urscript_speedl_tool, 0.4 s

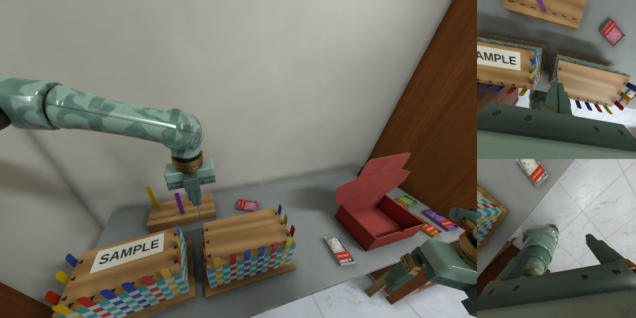R 357 372 109, 0 100 0, 95 0 -30, 110. L -116 340 307, 0 100 0, 97 0 26, 0. Base. Camera 1409, 0 55 84, 100 0 0

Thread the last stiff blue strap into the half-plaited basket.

speedl(in_tool([0.000, 0.000, 0.000, 0.00, 0.00, 0.00]), a=5) # right
rq_move(0) # right
speedl(in_tool([0.000, -0.001, 0.173, 0.00, 0.00, 0.00]), a=5) # left
rq_move(255) # left
set_base([0.000, 0.000, 0.000])
